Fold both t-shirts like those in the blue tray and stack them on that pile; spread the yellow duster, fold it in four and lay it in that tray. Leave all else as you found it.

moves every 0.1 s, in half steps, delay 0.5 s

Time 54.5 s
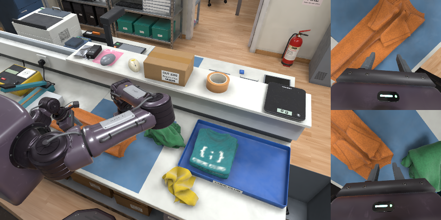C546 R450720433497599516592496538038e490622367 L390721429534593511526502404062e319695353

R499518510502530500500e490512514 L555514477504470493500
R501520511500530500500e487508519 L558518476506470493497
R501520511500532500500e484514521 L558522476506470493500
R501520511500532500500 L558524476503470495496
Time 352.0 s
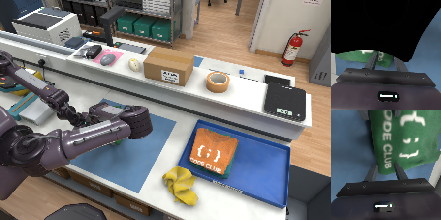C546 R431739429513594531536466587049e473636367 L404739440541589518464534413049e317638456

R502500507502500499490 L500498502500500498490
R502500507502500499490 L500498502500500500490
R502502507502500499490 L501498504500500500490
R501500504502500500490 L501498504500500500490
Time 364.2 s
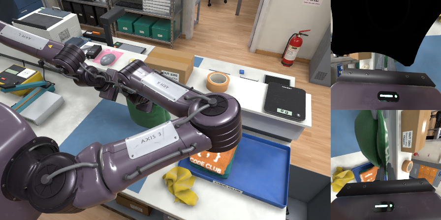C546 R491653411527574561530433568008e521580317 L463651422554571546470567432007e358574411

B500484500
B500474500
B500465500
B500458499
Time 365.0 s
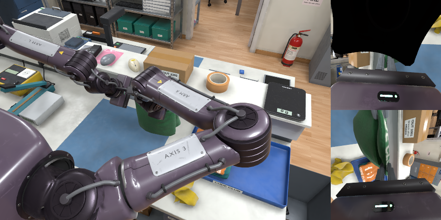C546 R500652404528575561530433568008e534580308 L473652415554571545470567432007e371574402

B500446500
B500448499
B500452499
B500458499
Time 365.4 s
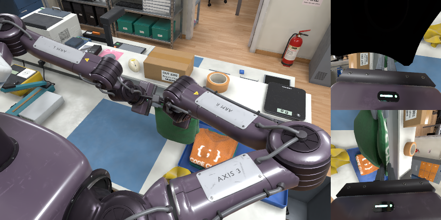C546 R520653394527574561531433568008e553580299 L493652405554571545469567432007e390574393

B500465500
B500473500
B500482500
B500491500
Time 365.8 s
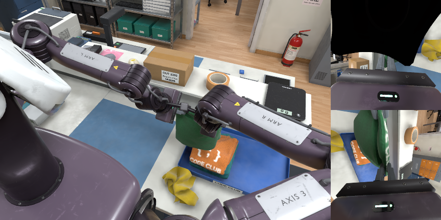C546 R544653383527574561531433568008e575580289 L517652395554571545470567432007e412574384

hold
hold
hold
hold
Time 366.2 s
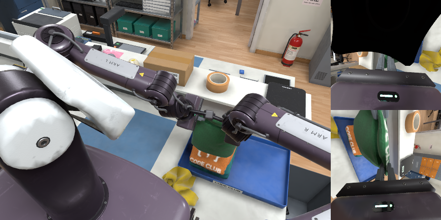C546 R559653376527574561531433568008e589580283 L532652388554571545469567432007e426574378

hold
hold
hold
hold
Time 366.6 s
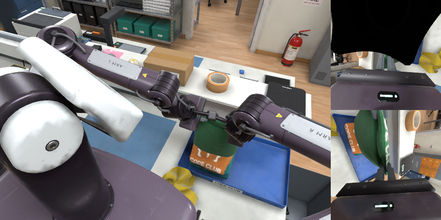C546 R560653376527574561530433568008e591580282 L533652388554571545470567432007e428574377

L494498500
hold
hold
hold
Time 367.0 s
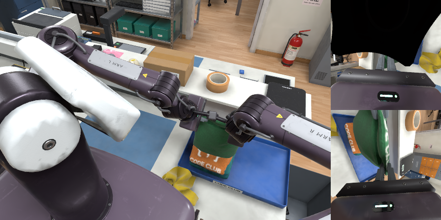C546 R561653376527574561531433568008e591580281 L534652387554571545469567432007e429574377

hold
hold
hold
R498504508 L498506508
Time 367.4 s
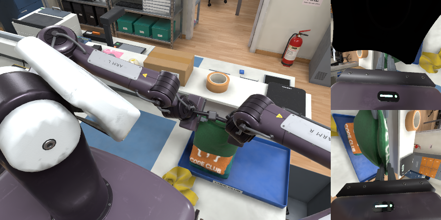C546 R561653376527574561531433568008e591580282 L533652387554571545469567432007e429574377

R502512517 L502514517
R506520526 L506520526
R508522533 L509522531
R511526536 L509526535
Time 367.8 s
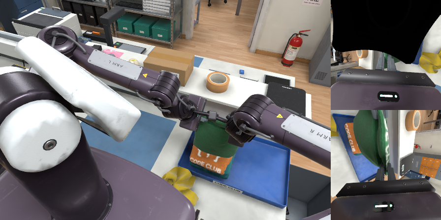C546 R561653376527574561531433568008e591580281 L534652387554571545469567432007e429574377

R513526538502498500500 L511528538
R512526540 L510528540500498498500e516518502
R512526540 L512526540
R514524541 L514526541
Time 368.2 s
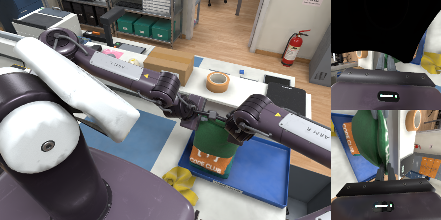C546 R561655378527574561531433568008e591581284 L534654390554571545469567432007e429577377

R514524541 L514524543
R515524545e482510537 L515524545
R519522548 L517522548
R518520550 L519522548
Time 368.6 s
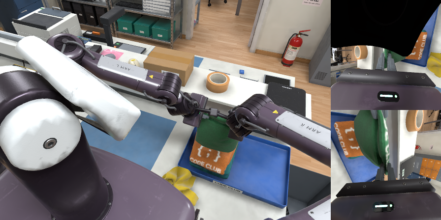C546 R565662388526575561530433568008e590584289 L538661400554571546470567432007e431581378

R519522548 L519520548e534524494
R518520542 L516520541502500500500e533522492
R514518535 L516516535e533524492
R511514530 L511514530e531524493
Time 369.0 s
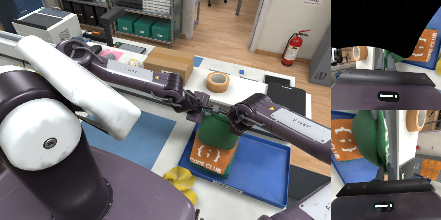C546 R569668398526575561530433568008e587587295 L542667410554571546470567432007e435586378

R510512525502500499500 L510512527502500499500
R509510523 L506512524
R506512518502500499500 L504512517502500499500
R500512508 L500514508503500497500
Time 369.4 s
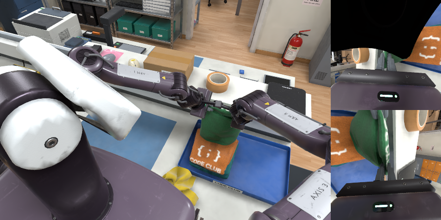C546 R573673408526575561530433568008e583590302 L546672420554571546470567432007e441590377

R497514497503500497500 L496514499
R495516488505500497500 L492516490505500497500
R490516481507500498500 L490516481507500498500
R488518476507500498500 L488520476507500498500
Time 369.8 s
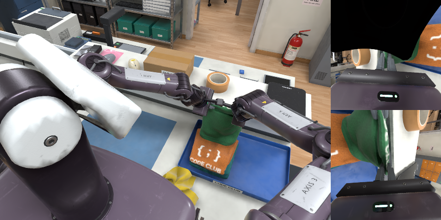C546 R577677416527574562530433568008e580593307 L549676427554570546470567432007e445594376

R485522471505500497500 L485522471505500497500
R483524463505500497500 L481524462505500497500e496510501
R478526455507500498500e512508486 L477526455507500498500
R478528451505500497500 L475528452
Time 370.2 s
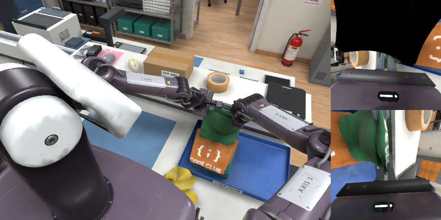C546 R577680417527573563529431567008e580595307 L550679428555569547471569433007e445597376

R477528453504500499500 L476530450502500499500
R477532453 L477532453
R478536455 L478534457
R480538458498500500500 L479538460
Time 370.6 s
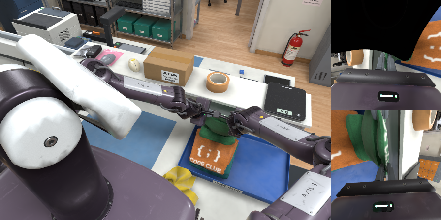C546 R574686410529569566528428563008e582598304 L547685422556566551472572437007e443599377

R481538460e502530490 L481540460e494534499
R480538464498500500500e502532490 L483538463498500501500e492536498
R482538466498500501500 L482538464
R484540467495500503500 L484540467496500501500
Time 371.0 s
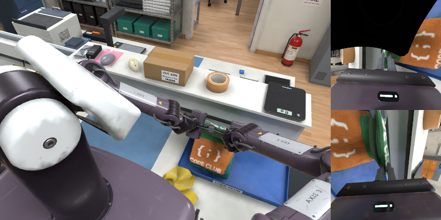C546 R570692401529567568527426561008e585600300 L543691413557564552473574439007e440601377

R486544467493500502500 L483544469493500502500
R484542473493500502500 L484542473491500504500
R486540476491498504500 L486540476491500504500
R489532479493500504500 L489532479493500502500
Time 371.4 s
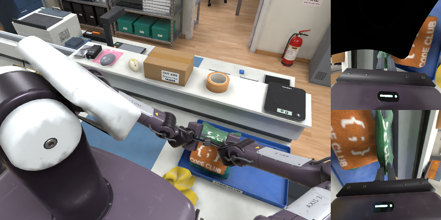C546 R566701392529568567527427562008e586605297 L539701403556565552473573438007e438607377

R490524481495500503500e494508509 L490524481495500503500e510512494
R492520483496500501500 L492520483495500503500e512508495
R493516488496500501500 L491516485496500501500
R492512490496500501500 L492512490496500501500
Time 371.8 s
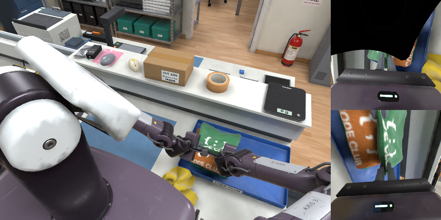C546 R563711385528572564529430565008e586609297 L536710396555568548471570434007e438613376

R494508492 L493508494
hold
L497500497
hold
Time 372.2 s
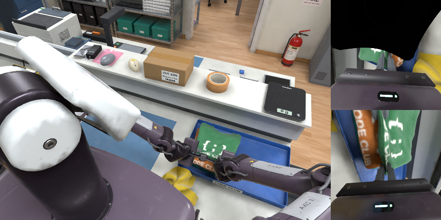C546 R561717381526575561530434569008e585611297 L534717393553572545470566431007e439616375

hold
hold
hold
hold
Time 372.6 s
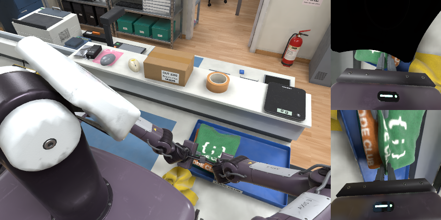C546 R561720380526576559531436570008e584613298 L533719391553573544469564430007e439617375

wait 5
R497498495498500501500 L495498495498500501500
R496500493 L494500492
R494500490496500501500 L494502490498500501500
R493502488496500501500 L493502488496500501500
R494500490498500501500 L494500490
R493500494498500501506
R495498497 L497498495
R497498497500500500515 L497498495500500500507
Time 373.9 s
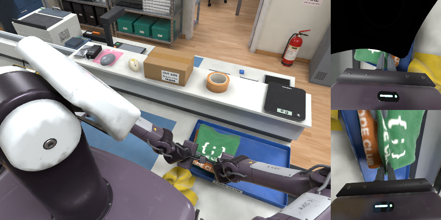C546 R561720379525577558531436571008e585612297 L533719391552574543469563429007e439617375

R499496498500500500506 L497498497
R499496498
hold
L496498499
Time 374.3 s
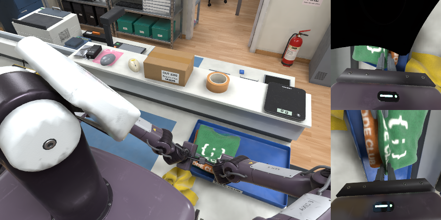C546 R560720378524579557532438572008e585612297 L533720389552575542469562428007e438617375

hold
R498498500500500498509 L496498499500500500509
hold
R497498497 L499496498
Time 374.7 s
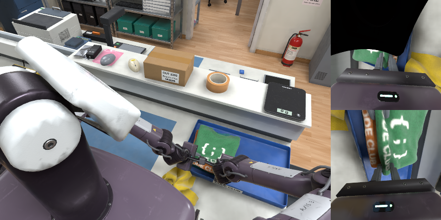C546 R560720377524579556532439572023e585612297 L533720389552575542469562428014e438617375

hold
hold
hold
hold
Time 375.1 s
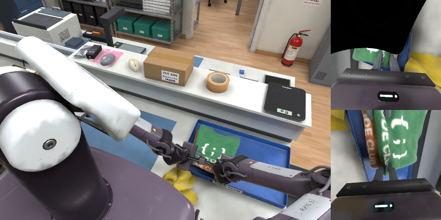C546 R560720377525579556532439572015e585612297 L532720389552575542469562428023e438617375

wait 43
R498496500500500500506 L496498499500500500506
R497496497
R497496497502500500508 L497496497500500500508
R496494493500500500500 L496492493
R493490488498500500508 L493488488500500500504
R488484481 L488484481498500501500
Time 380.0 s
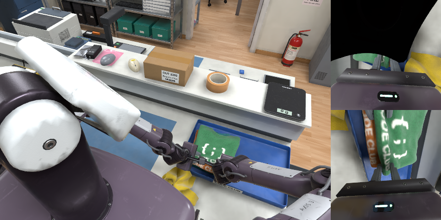C546 R560720377525579556532439572024e585612297 L532719388552575542469562428023e438617375

R488480474498500501500 L488480476496500501500
R489476477495500503500 L489476479496500501500
R492474483495500503504 L490476483495500503504e495484505
R494472490493500502500 L494472490493500504500e497480505
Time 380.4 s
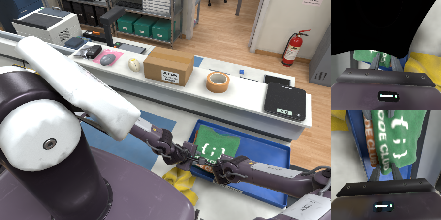C546 R559719377524579556532439572032e585612296 L532719388552575542468562428031e438617375

R497468495489500503503 L497468495491500504500e494478507
R495464497486500505500 L495466495486500505500
R495464497486500507500e500476508 L495462495484500506505
R497464497484500506500 L496462499484500506500
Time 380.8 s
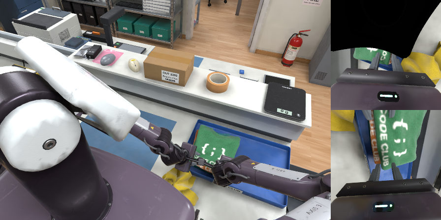C546 R558715372524580555532441574032e588610293 L530715383551576540468560426032e435615377

R500462502484500506506 L499462504484500506504
R505462514482500508500 L505464514483500508500
R510462527482500508503 L512462526483500510503
R512462534482500508500 L514462535481500510500
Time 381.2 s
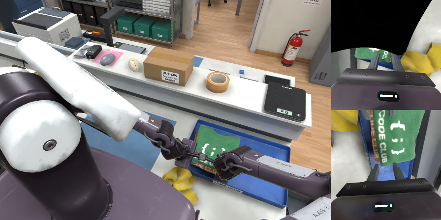C546 R557709371521585548534447578039e589607292 L530708382549581534466553422036e434610378

R513464536482500508500 L515464537482500508500
R512470532484500506500 L512470534484500506500
R510476525488500505500 L508478525488500505500
R505486512 L503486513
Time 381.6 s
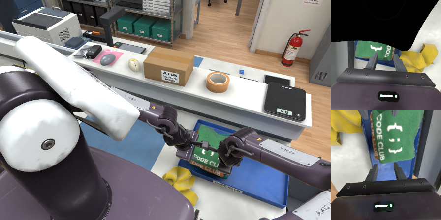C546 R557701372516591538536459584045e588601294 L530700383544587523464541416045e433605379

hold
R497498497500500500500
hold
L498498500
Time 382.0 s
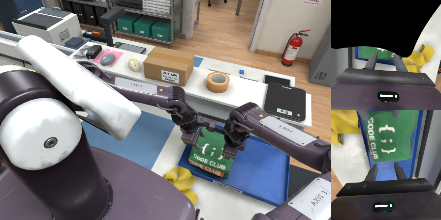C546 R561694380511596525538473588048e584598301 L534693391539592511461527412048e437602378

hold
hold
hold
L498500500
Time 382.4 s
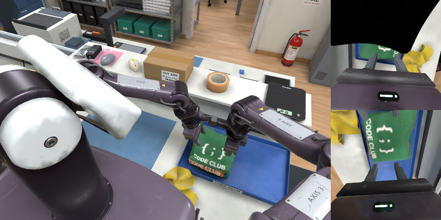C546 R562692382509597522539476589048e583597303 L534692393537592509461524411048e438601378

R499500498
hold
hold
hold
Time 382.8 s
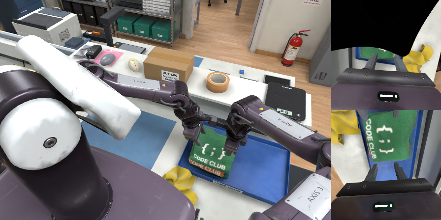C546 R562692382509597522539476589048e583597303 L535692393537592509461525411048e438601378

R499496498 L493500496503504503500
R503496495500500502500 L490500491506510508497
R506496493501502504500 L488500489508514510500
R508498492500502506500 L488502489510514511500
R507498489500500506500 L489504487510516511500
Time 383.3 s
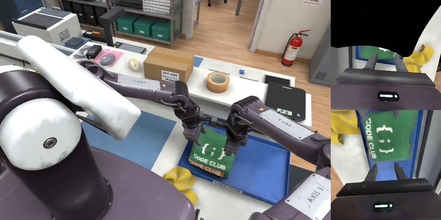C546 R562693382509597522539476589048e583597303 L535692393537592509461525411048e439601378

R507496489500500506500 L487504486511518513494
R509496488502500507500 L485504488513520514500
R509498488502502509500 L485506486513522514497
R510498486500502508500 L485508486513522514500e530484487
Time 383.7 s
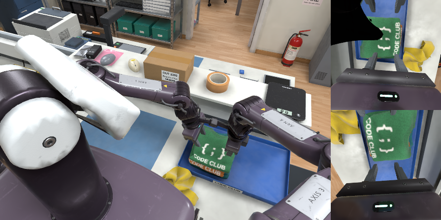C546 R563692381508597522540476589048e584597301 L533692392534594510454526415048e440600377

R510496486500500508500e507498489 L487506484513524514497
R510496486502500509500e508496486 L486508484513526516500
R512496486502502507500 L486508484513526516497
R510498486502502509500 L487510484513526514500
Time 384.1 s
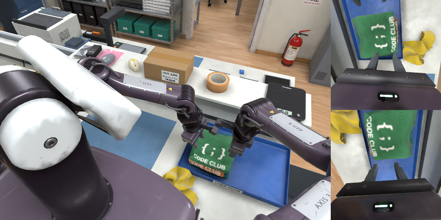C546 R565692379503597523541478589048e586598297 L531693390526595514441528424040e444597376

R510498486502502509500 L487510486514526512497
R508498486502502509500 L487510486512526511500
R508498486502500509500 L489510485510526511500
R508498486504500507500 L491512485508524510500
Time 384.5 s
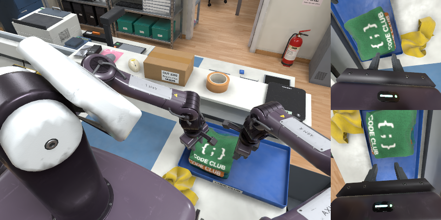C546 R568692377496597524543480588048e589597293 L529695387519596519425527440034e449593374

R508498486504502507500 L493512486508524508495
R506498483502502509500 L494516484506526508500
R506498483502502509500 L496518484504526507500
R506500483504502507500 L496526484504528507500e514518493
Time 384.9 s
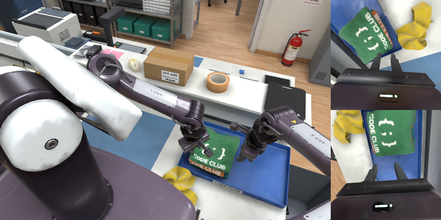C546 R571692374490596525546482587048e591598288 L527698384514596525412524458028e454592372

R505502481504502507500 L498532485506530508496e509532496
R505504479504502509500 L500536485506530508500e507540496
R505504479504502509500 L500540485504530507497e508542494
R506506477504502509500 L500542484504528507500e510538492
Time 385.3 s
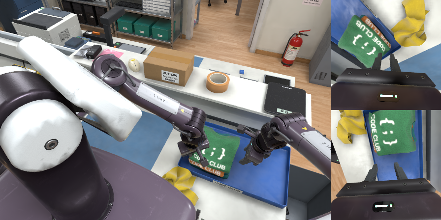C546 R573692371484595527548483586048e593599282 L526701381512595528404519478023e457592370

R505504479504502509500 L502542486506528508500e513534489
R504506476504502509500 L500544485506528508500e512544486
R503506480504502507500 L502542486506526508497e507542487
R501508482504502507500 L500538485505524505500e505544489
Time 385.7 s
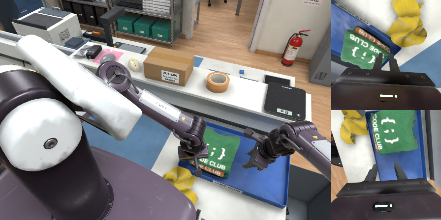C546 R575692367479593530550484585048e595600276 L526708378513595529401513500019e459597369

R502506484502502507500 L501534490503520505500e502540490
R502502486502502507500 L500526494503516505500e505530489
R499502487 L500522492503512503500e505526489
L499510496502506500500e501516494
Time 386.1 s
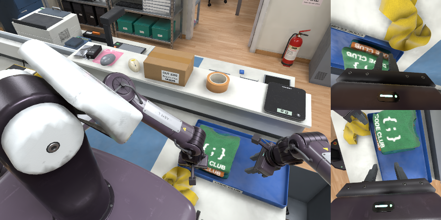C546 R577694362473590533552485584048e596601269 L527718375513594530403506522016e460605367

L496502499
R498498500
L496498499500500500500
L498500500500500500497
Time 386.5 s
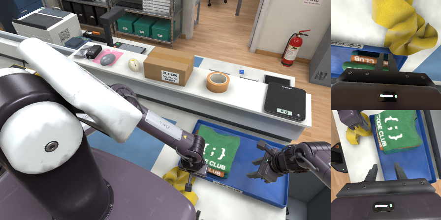C546 R578696359469588536555486583048e596602265 L528726373513594531407501537013e461613365

L498506500
L498514500e500520494
L498520500e498528491
L498522501e499530489
